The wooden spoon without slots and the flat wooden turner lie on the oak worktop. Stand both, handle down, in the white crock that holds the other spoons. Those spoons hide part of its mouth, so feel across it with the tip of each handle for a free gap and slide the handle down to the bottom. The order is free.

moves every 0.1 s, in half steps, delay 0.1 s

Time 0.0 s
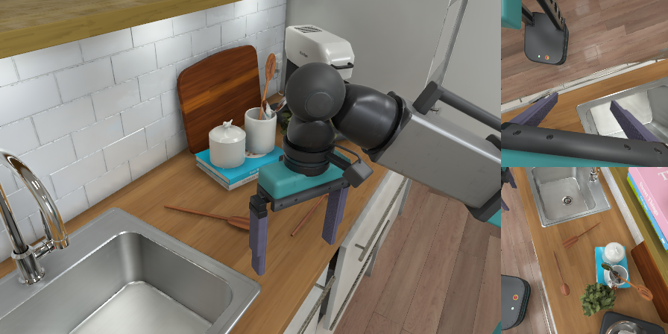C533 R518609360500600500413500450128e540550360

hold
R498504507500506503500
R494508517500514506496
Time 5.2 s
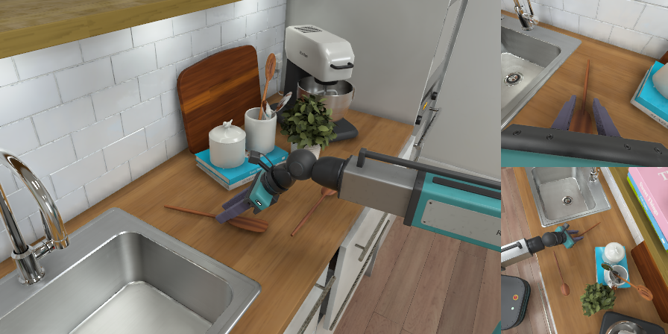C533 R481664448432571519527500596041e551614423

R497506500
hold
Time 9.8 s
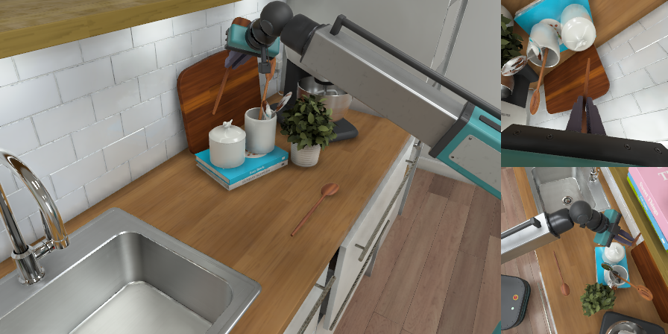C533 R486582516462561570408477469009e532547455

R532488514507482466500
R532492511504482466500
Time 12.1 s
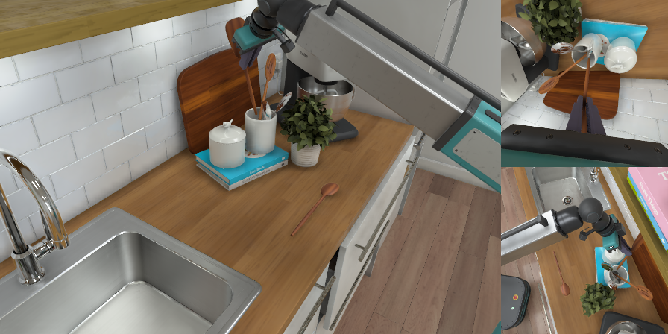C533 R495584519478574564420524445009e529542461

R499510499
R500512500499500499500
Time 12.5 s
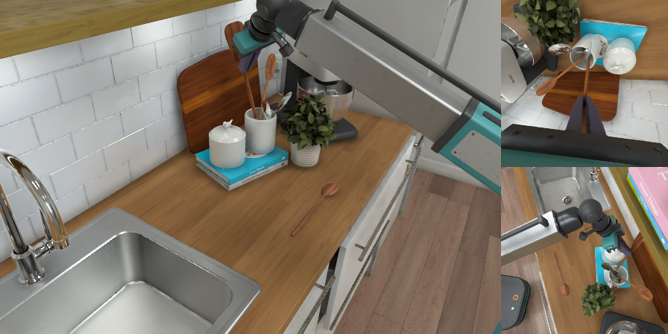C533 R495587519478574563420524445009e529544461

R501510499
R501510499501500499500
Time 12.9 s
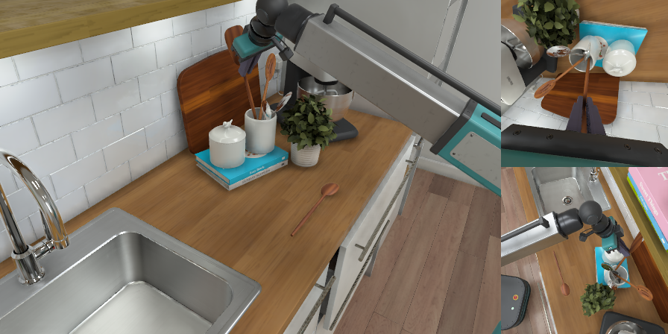C533 R495589518479574564420525445009e528546461

R501512501
R501512501
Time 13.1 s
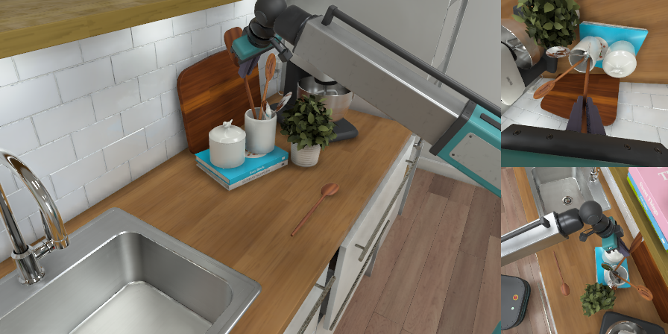C533 R495590518480575563421525445009e528547461

R500512500499500499500
R500512500
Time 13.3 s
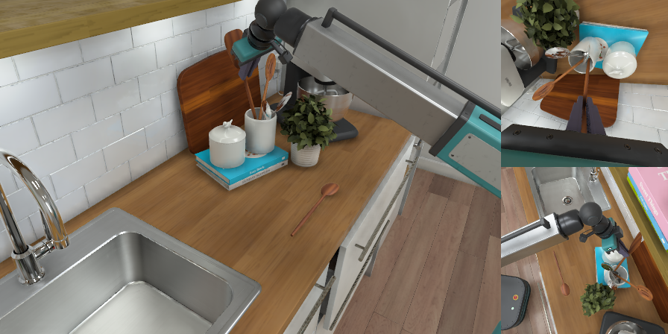C533 R495592519480575563421525445009e528548461

R500510500500502497500
R501510499
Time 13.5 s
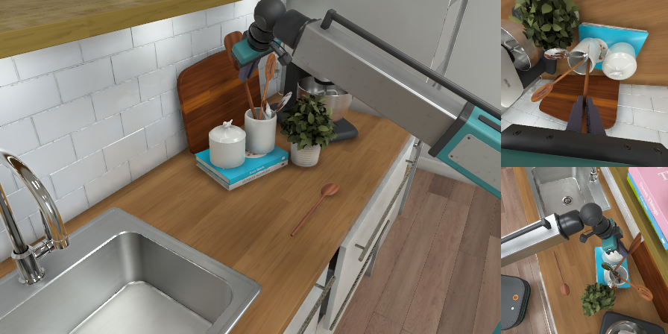C533 R495593519480575563421525445009e528549461

R500512500
R501512501499500499500
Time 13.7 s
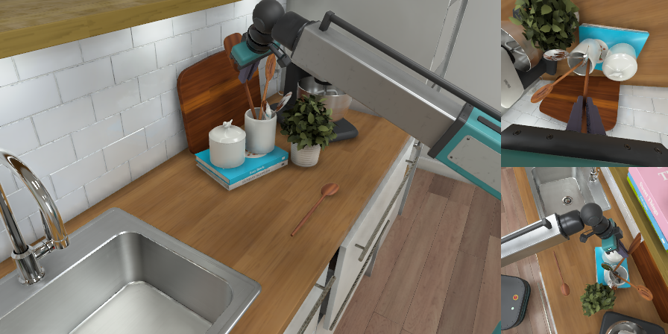C533 R495594518481575563421526445009e527550461

R501510501
R501510501500500497500
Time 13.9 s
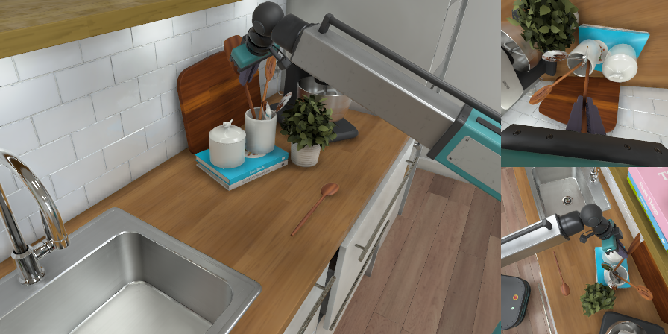C533 R495596519482576563421526445009e527551461

R501510501
R500512500499500499500
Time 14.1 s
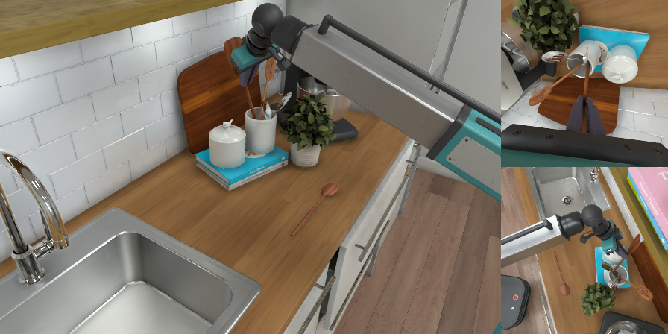C533 R495597519483576563421527445009e527552461

R500512500499500499500
R501512501
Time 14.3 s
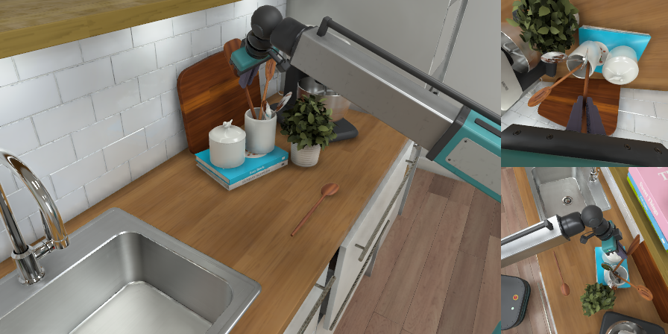C533 R495598519483576563421527445009e526553462

R501512501500500497500
R501512501
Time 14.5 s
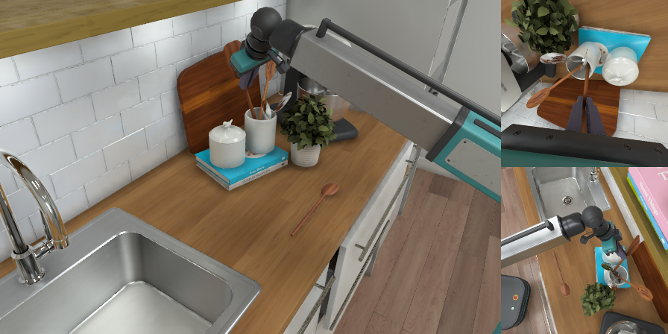C533 R495599519483576563421528445009e526554462

R499510501500502497500
R500510503
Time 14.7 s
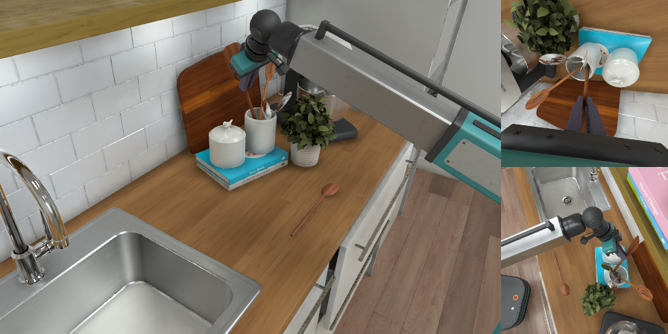C533 R495601519484576563421529445009e525555462

R501510501500500497500
R503510503
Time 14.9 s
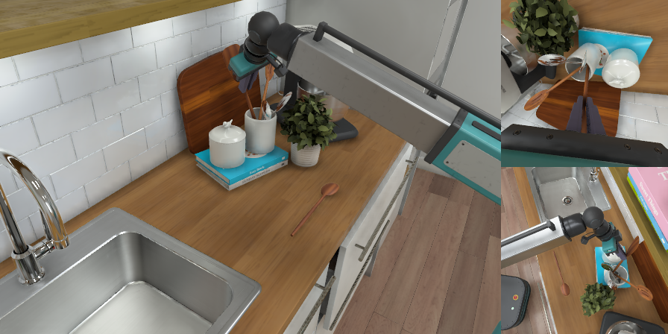C533 R495602519485576563421529446009e525556462

R501510501499500499500
R500512503499502499500
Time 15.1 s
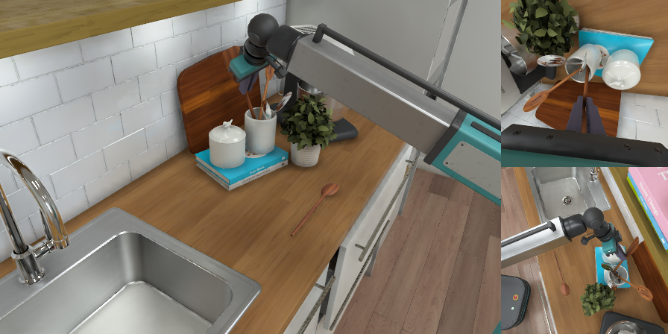C533 R495603520486577563422530445009e525557462

R500512503500502497500
R501512501500500497500
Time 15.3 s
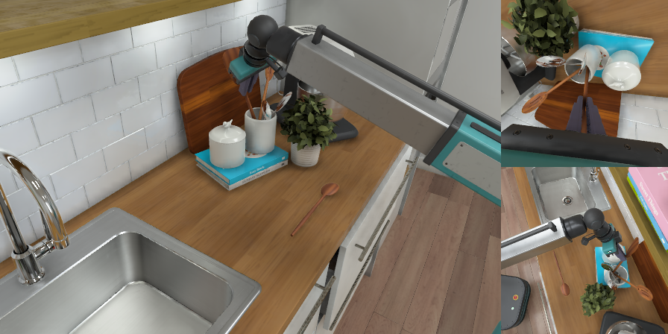C533 R495604520487577562421530446009e524558463

R501510501500500497500
R500510503
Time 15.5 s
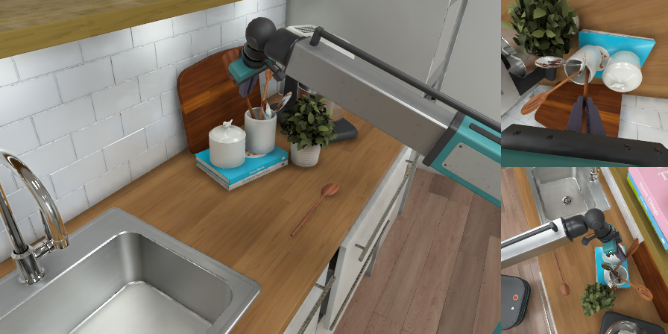C533 R495605520487577562422531446009e524559463

R500512503500500497500
R501512501499500496500
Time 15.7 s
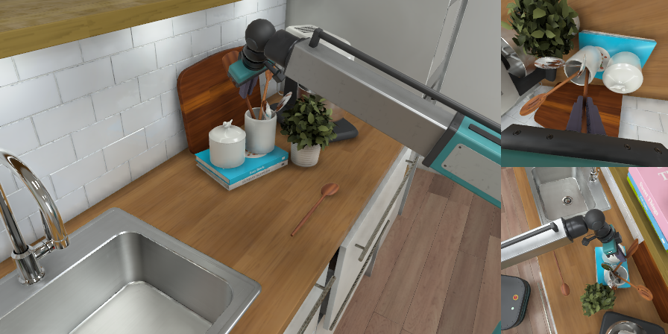C533 R495607520488577563422532446009e523560463

R501510501
R500510503
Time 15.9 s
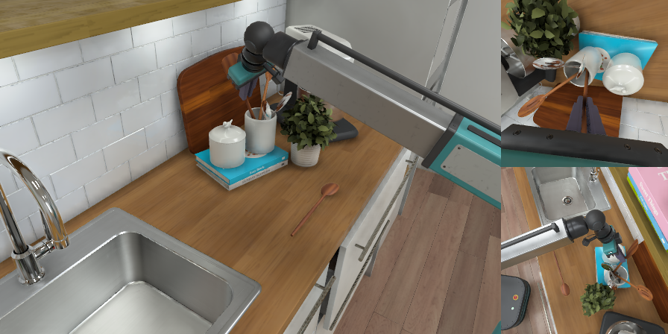C533 R496608520489578562423533446009e523560463

R501510504500502497500
R501510504
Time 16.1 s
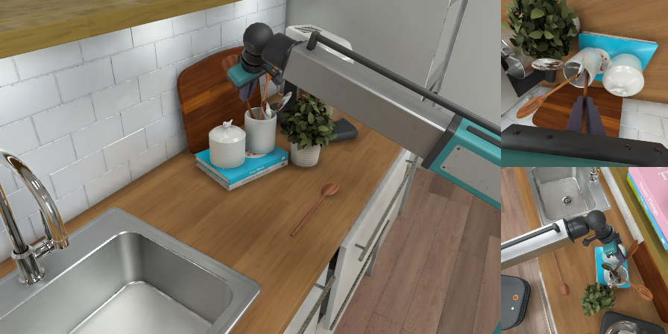C533 R496609521490578562423533446009e522561464

R500510503500500497500
R500510503500500497500
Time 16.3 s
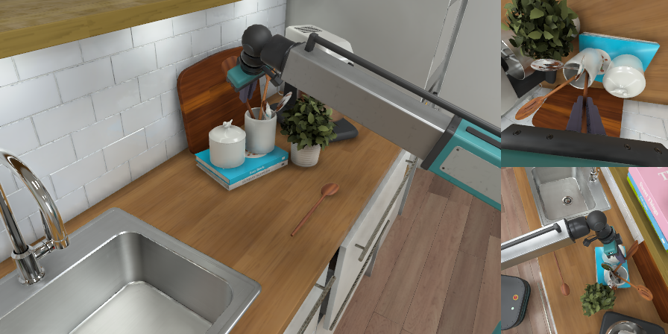C533 R496610521491578562423534447009e522562464

R500510503
R500512503500502497500
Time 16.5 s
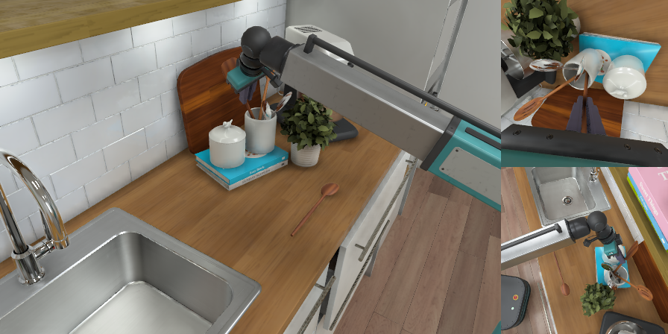C533 R496611522492578562423535447009e521563464

R503512503
R503512503500500497500
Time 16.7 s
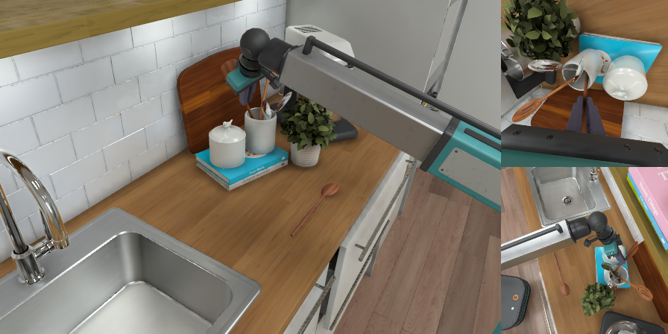C533 R496613522493578562423536447009e520564465

R501510504
R500510503500500497500
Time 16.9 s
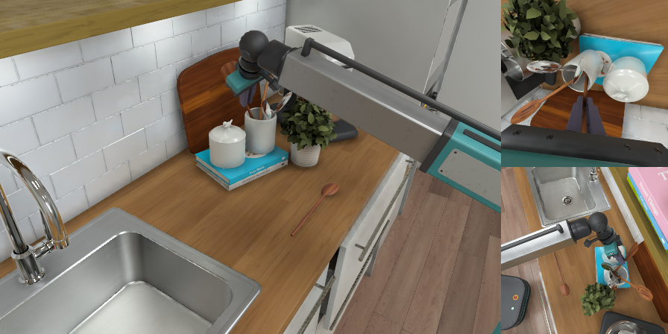C533 R496614522494578562423536447009e520566465

R500510503499502496500
R500508503
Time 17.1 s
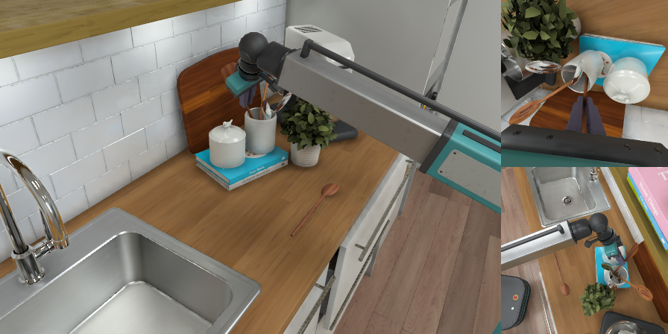C533 R496615523495578562424537447009e519566465

R501508501
R503506500
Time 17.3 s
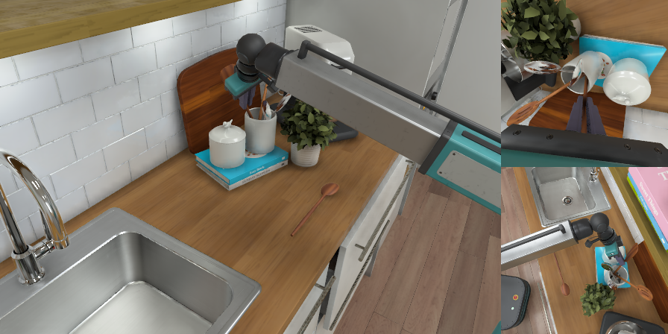C533 R496616523496579562424537447009e519567466

R500506500
R500506500
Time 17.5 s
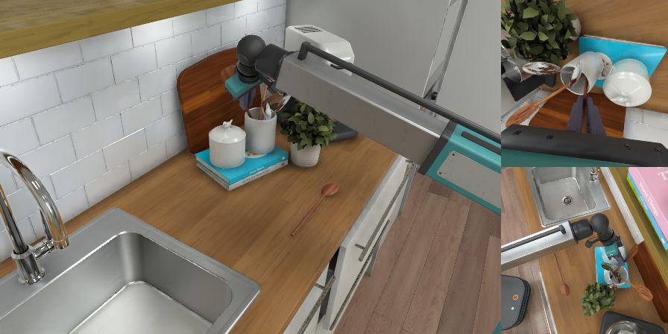C533 R496617523496578562424537447009e519568466

R500500500
hold
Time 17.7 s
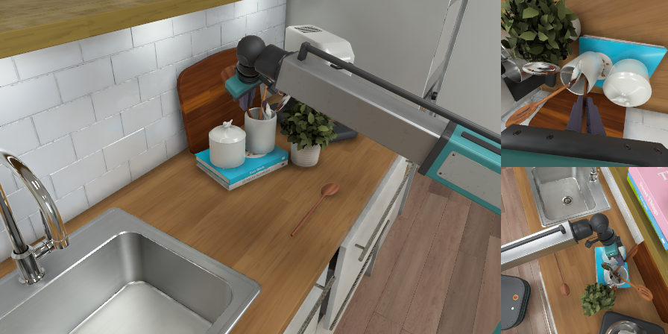C533 R496617523496578562424538447009e519568466

hold
hold
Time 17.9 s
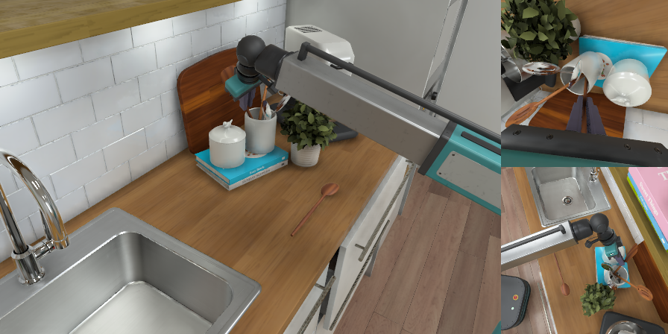C533 R496617523496578562424538447009e519567466

hold
hold
R500500500500500500520
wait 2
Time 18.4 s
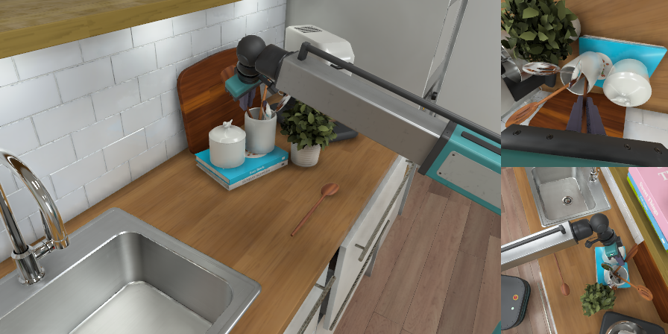C533 R496617523496578562424538447009e519567466

hold
hold
